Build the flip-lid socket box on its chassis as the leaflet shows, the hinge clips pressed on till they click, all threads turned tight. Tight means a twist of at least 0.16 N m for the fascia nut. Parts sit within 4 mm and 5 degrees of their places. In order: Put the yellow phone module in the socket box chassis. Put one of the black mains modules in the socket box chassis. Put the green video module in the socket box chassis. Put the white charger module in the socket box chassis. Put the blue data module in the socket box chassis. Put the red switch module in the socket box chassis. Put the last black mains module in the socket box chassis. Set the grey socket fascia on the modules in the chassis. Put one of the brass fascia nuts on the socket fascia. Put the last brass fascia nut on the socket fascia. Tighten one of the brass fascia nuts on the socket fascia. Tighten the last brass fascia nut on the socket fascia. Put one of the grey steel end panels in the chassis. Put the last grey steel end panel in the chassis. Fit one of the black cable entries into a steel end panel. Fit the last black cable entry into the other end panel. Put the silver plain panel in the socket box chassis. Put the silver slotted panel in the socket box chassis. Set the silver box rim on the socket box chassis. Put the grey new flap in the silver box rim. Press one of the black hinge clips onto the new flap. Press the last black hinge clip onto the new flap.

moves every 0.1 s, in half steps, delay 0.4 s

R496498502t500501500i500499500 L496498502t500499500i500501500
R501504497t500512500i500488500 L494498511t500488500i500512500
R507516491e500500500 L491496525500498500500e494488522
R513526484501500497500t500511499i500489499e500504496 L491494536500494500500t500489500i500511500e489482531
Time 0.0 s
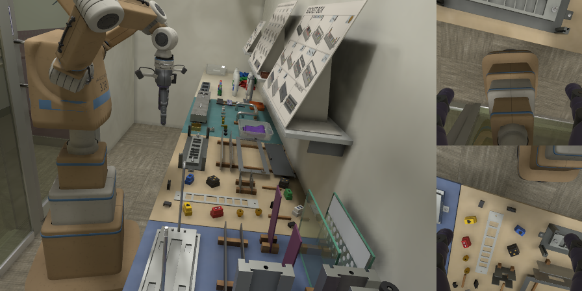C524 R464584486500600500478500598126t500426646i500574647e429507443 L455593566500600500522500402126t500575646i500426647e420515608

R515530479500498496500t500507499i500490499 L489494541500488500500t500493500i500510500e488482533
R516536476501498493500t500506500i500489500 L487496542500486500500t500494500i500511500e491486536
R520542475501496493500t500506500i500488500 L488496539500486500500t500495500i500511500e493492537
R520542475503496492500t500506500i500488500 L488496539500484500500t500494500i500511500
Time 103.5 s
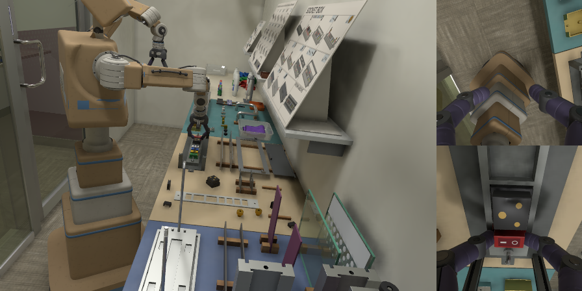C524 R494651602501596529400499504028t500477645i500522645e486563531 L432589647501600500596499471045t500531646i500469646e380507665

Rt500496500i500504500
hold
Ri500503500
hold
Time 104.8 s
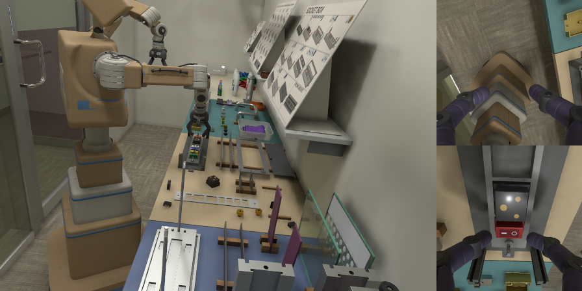C524 R494646602501596529400500504040t500471646i500528646e487560530 L432589647500600500596500471045t500531646i500469646e380507665

R501486487t500498500i500502500
R503474475i500502500
R507470463t500498500
R508476456
R510476440
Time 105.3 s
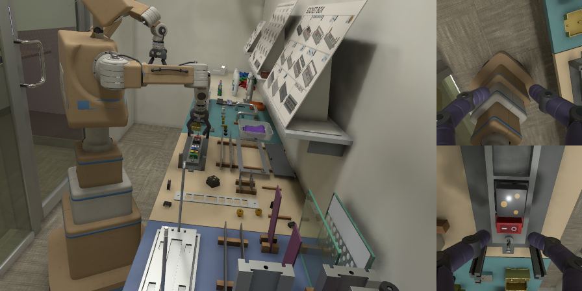C524 R494644601501596529400499504043t500470646i500530646e487559530 L432589647500600500596500471045t500531646i500469646e380507665

R514476423e522478431 Le506502500
R520476406
R523478396
R522482394
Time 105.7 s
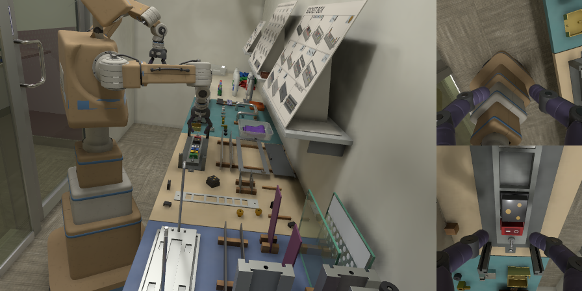C524 R496639595501596529400500504047t500468646i500531646e490556523 L432589647500600500596499471045t500531646i500469646e380507665

R519484404498498501500
R513490426497496499500
R510492440496494500500
R510494444493490499500
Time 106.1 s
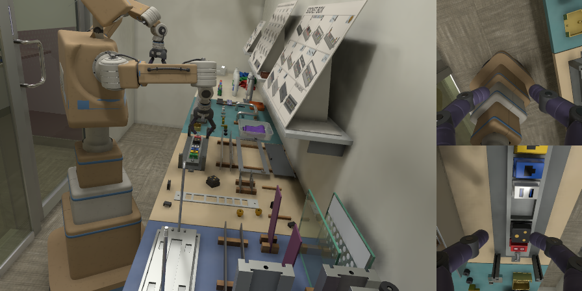C524 R500635577501595530400500504047t500468646i500531646e494552504 L432589647500600500596499471045t500531646i500469646e380507666

R513494441492486497500
R511494442492484497500
R509494447492484497500
R511496446491482495500
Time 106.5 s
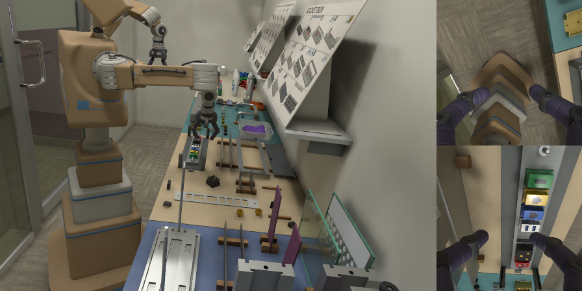C524 R503633560501596529400500502047t500468646i500531646e494550489 L432589647500600500596500471045t500531646i500469646e380507666

R511498437490480496500
R516500422487472494500e490486470
R520500406484466493500
R521504397483462496500
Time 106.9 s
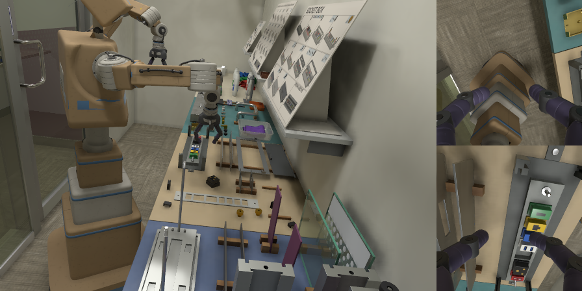C524 R506632548501597524400503491047t500468646i500531646e493549481 L432589647500600500596500471045t500531646i500469646e380507666

R521510397481462497500
R520518406483466496500
R516522418486470497500
R510524440488478498500
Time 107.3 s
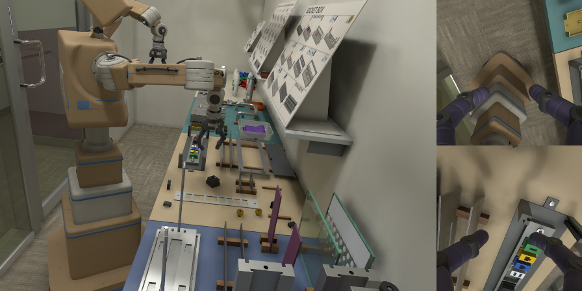C524 R509632531501599516404505471047t500468646i500531646e491547473 L432589647500600500596500471045t500531646i500469646e380507666

R506526457491486499500
R504528472496490500500
R501528480496490500500
R499516492
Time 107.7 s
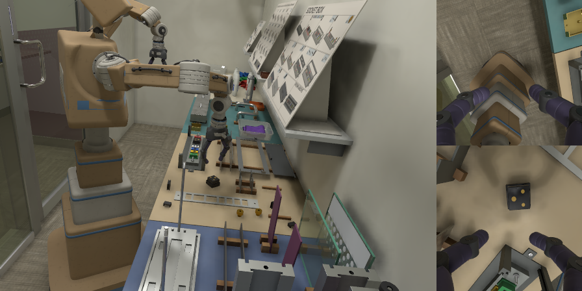C524 R514636511500600505415503448047t500468646i500531646e488548465 L433589647500600500596500471045t500531646i500469646e380507666

R497504499
R498498501
hold
hold
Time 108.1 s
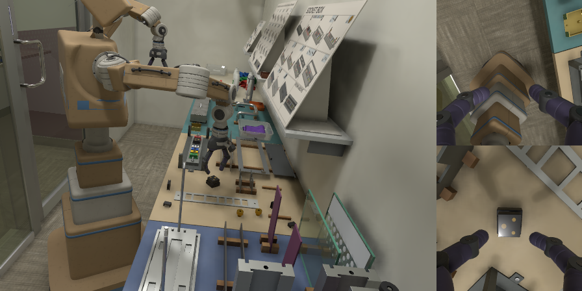C524 R515643504499600501420500440047t500468646i500531646e487551464 L433589647500600500596500471045t500531646i500469646e380507666

hold
R497496503
hold
R497496503
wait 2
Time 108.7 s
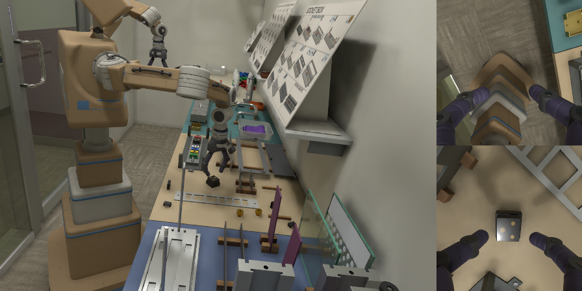C524 R515644503500600500420500440047t500468646i500531646e488551464 L433589647500600500596500471045t500531646i500469646e380507666

hold
R496506502
R496516502
R496526502
R496530502e506510515
